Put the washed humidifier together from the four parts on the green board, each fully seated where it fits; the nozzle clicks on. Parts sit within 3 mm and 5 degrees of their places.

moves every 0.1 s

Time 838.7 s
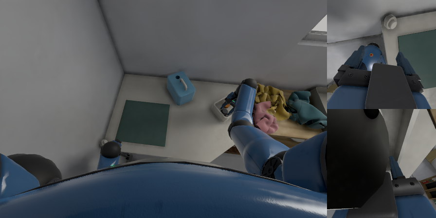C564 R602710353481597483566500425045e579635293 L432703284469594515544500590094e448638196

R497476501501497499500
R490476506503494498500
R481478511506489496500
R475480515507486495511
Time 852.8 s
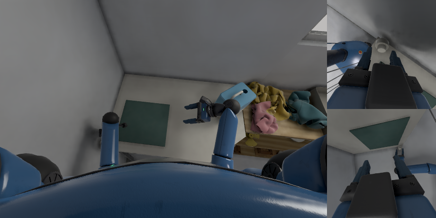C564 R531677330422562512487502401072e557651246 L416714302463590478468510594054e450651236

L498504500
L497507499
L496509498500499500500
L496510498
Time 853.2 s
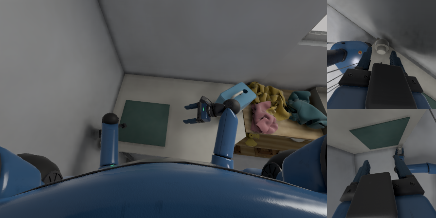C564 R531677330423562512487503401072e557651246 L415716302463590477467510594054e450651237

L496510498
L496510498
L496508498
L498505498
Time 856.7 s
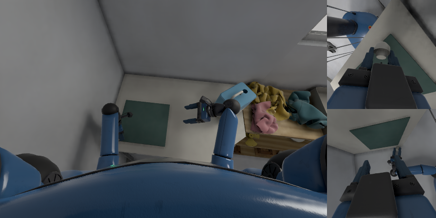C564 R531677330423562512487503401072e557651246 L439713310504596473455526586042e448651247

L531499508499491483500
L530497508498491484500
L529496508498490484500
L528495508497490484500
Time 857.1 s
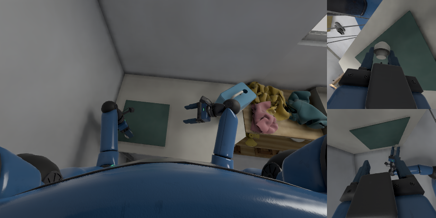C564 R531677330423562512487503401072e557651246 L453713313531591473452539578042e448651251

L528494507497491484500
L527493507496491485500
L526492506495490485500
L526492506495490485500
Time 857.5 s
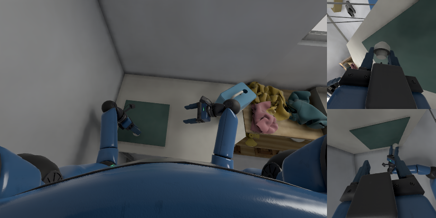C564 R531677330423562512487503401072e557651246 L465710317555580474452555568042e447650254

L525492507495490485500
L524491507494490485500
L524490506493490486500
L524490506493491486500
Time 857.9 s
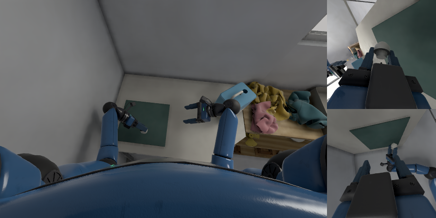C564 R531677330423562512487503401072e557651246 L474706319572565477456569558042e446650257

L523490506493491486500
L522489506492490486500
L521489506492490487500
L521489506492491487500
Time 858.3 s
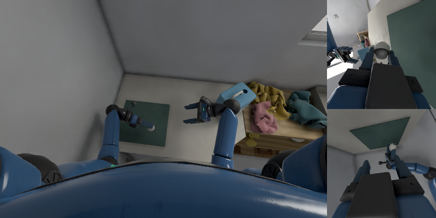C564 R531677330423562512487503401072e557651246 L485701323588544483466585541042e446650258

L521489506492491487500
L521489505491491486500
L520489505491491486500
L519489506491491487500
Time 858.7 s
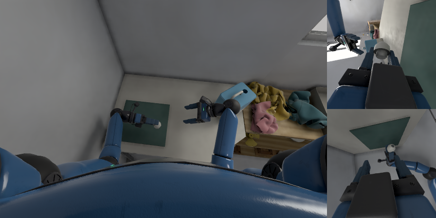C564 R531677330423562512487503401072e557651246 L495697325597523491480595526042e447650259

L519489506491491487500
L519489506491491487500
L519488506492491487500
L519488506492491487500
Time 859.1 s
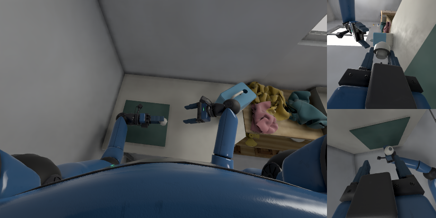C564 R531677330423562512487503401072e557651246 L503692328600503503497599511042e448650258

L519489506491491486500
L519488506491491486500
L519488506492491486500
L519488506493491487500
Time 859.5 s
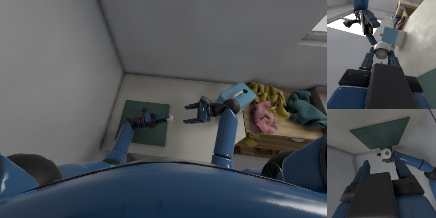C564 R531677330423562512487503401072e557651246 L512687331597483517517598499042e450650256

L518489506494490487500
L517489505496490487500
L515491504497492489500
L510494503498494493500
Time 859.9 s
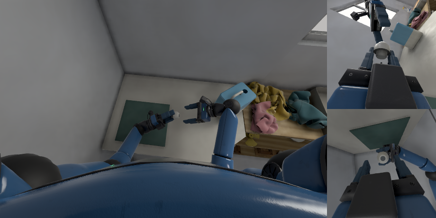C564 R531677330423562512487503401072e557651246 L519682334589467532536593496042e452650256

L505497502499496496500
L502498501500498498500
hold
hold
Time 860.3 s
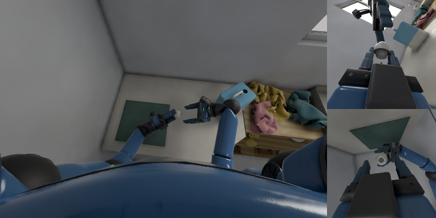C564 R531677330423562512487503401072e557651246 L521681334586464535540592497042e453650256

R498501501
R496501502500500501500
R492503503
R488504504500499501500
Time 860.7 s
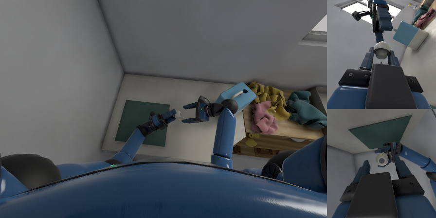C564 R529678331422561512487502401072e557651247 L521681335586464535539592497042e453650256

R486505503
R486506502500500500490
R487506501
R490504501500500500480
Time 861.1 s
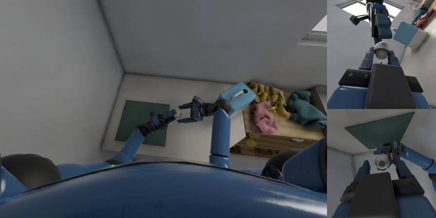C564 R522681332422561511488502401072e557651247 L521681334586464535539592497042e453650256

R493502500
R496501501
hold
hold
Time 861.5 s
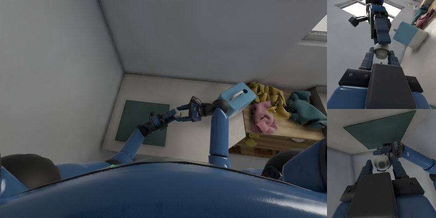C564 R521681332422561511488502401052e557651247 L521681334586464535539592497042e453650256

R500500500500500500479
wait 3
R500500500500500500492
hold
hold
L500499499500500500523
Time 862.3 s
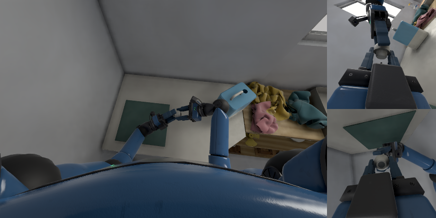C564 R521681332422561511488502401042e557651247 L521681335586464535539592497042e453650256

hold
hold
hold
L500500500
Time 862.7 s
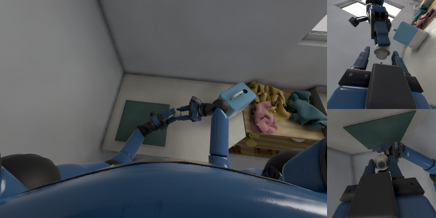C564 R521681332422561511488502401042e557651247 L521681334586464535539592497065e452650255

hold
L496501499
L489504496
R504499502500500499500 L481508492
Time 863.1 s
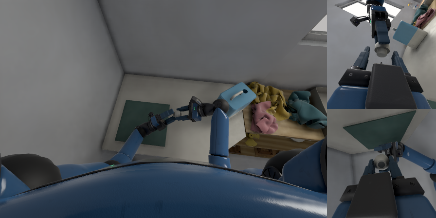C564 R521681332422561511488502401042e557651247 L519682334586464535539592497065e452650255

R512498507500500496500 L474511489
R524497516501499491500 L474511490
R536496527503499486500 L482507493
R542495534503499484500 L491503497
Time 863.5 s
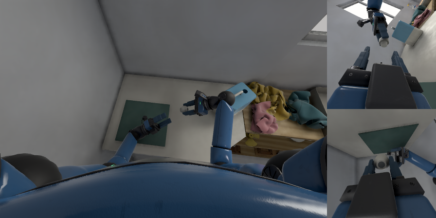C564 R533680341432572512490507401042e558651255 L508686329586464535539592497065e450651253

R544494537503499483500 L497502499
R545493537503499482500
R545491536503499482500
R545489535503499482500
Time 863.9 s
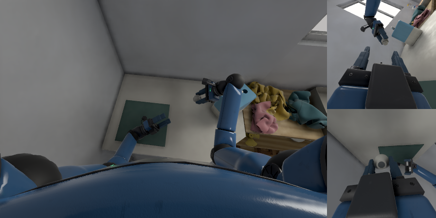C564 R552676358452587515494514401042e562647272 L508687329586464535539592497065e450651253

R545488534502498482500
R546487532501497483500
R548487530501497483500
R550487527500497483500
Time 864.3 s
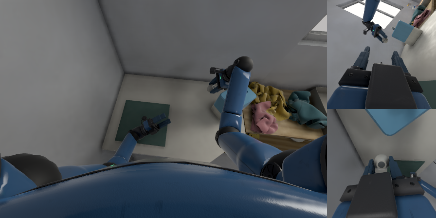C564 R573671372475596515502516401042e567641288 L508687329586464535539592497065e450651253

R551486524499497483500
R553486520499497484500
R555487515498496484500
R556490509497496484500
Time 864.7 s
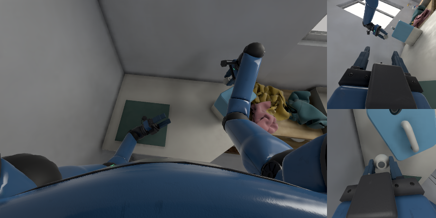C564 R597665380498599511511512401042e574632300 L508687329586464535539592497065e450651253

R557494503496496485500
R551499496496496486500
R544504488496497488500
R533507483497497490500
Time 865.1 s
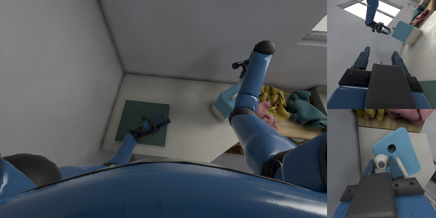C564 R618666377516599506517503402042e579628303 L508687329586464535539592497065e450651253

R522510481498497491500
R513509483499498493500
R507507486499499495500
R503505491
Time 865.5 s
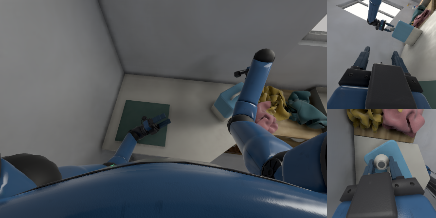C564 R623669371525597505521500402042e578633297 L508687329586464535539592497065e450651253

R501503496500500499500
hold
hold
R499499500
R499500500
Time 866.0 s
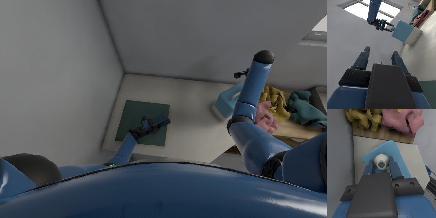C564 R623670370525597505520500402042e578633296 L508687329586464535539592497065e450651253

R498502500
R498506500
R499510500
R499512500
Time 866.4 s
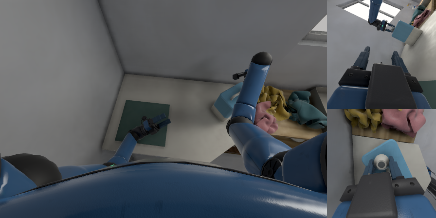C564 R623673370525597505520500402042e577634296 L508687329586464535539592497065e450651253

R500511500
R500508500
R500505500
R500503500
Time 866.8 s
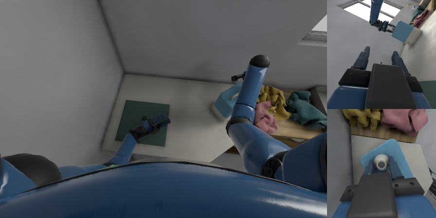C564 R623676371525597505520500402042e577634295 L508687329586464535539592497065e450651253

R500503500
R500504500
R499505500
hold
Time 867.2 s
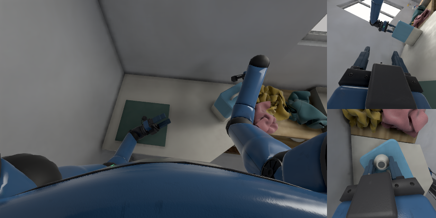C564 R623676371526597505520500402042e577634296 L508687329586464535539592497065e450651253

R499502500
R499499500
R499497500
R499496500
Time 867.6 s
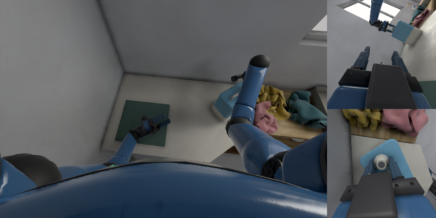C564 R622676370525597505521500402042e577634295 L508687329586464535539592497065e450651253

R499496500501500500500 L499499499
hold
R500497500
hold
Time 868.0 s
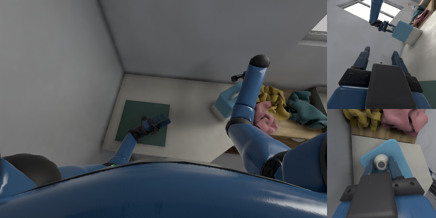C564 R622676371526597505521500402042e577635295 L508687329586464535539592497065e450651253

R500499500
R500502500500500500500
R500503500500500500516
hold
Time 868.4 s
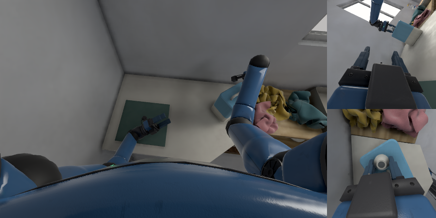C564 R623676371525597505521500402042e577634295 L508687329586464535539592497065e450651253

hold
hold
hold
hold
R500495500
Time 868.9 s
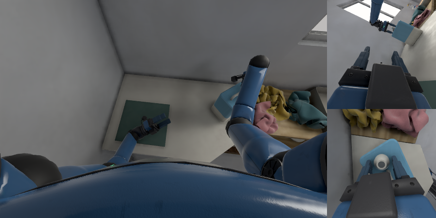C564 R623676371525597505521500402058e577634295 L508687329586464535539592497065e450651253

R500487500
R501479499
R504475497
R512472493
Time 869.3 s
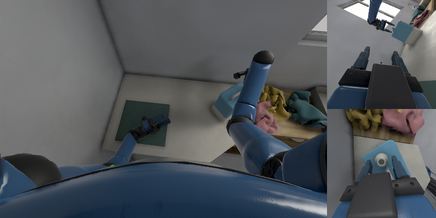C564 R623668370525597506521500402058e578634296 L508687329586464535539592497065e450651253

R523469486
R532469481
R537471479
R537475479
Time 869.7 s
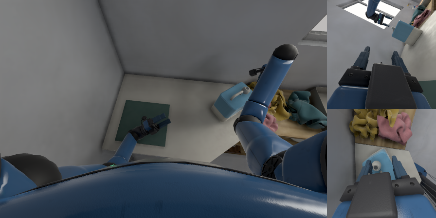C564 R636655363525597506521500402058e585631296 L508687329586464535539592497065e450651253

R535481480
R527489484
R516498490
R507502496
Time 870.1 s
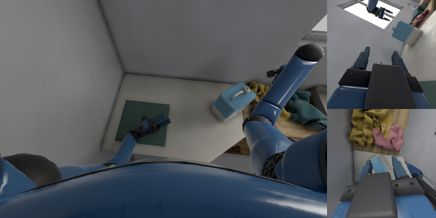C564 R648650356525597505521500402058e591629295 L508687329586464535539592497065e450651253

R503503499
R500503500
hold
hold
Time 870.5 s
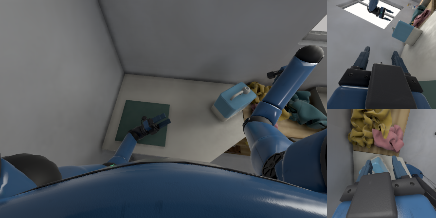C564 R649651356525597505521500402058e591629295 L508687329586464535539592497065e450651253

hold
hold
hold
hold
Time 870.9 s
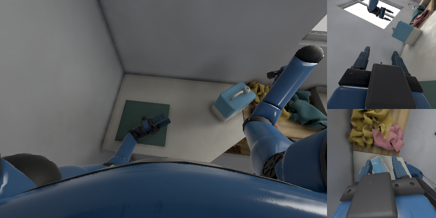C564 R649651356525597505521500402058e591629295 L508687329586464535539592497065e450651253

hold
hold
hold
hold
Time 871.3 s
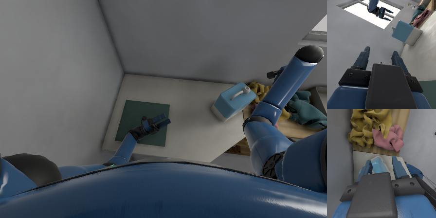C564 R649651356525597505521500402058e591629295 L508687329586464535539592497065e450651253

done
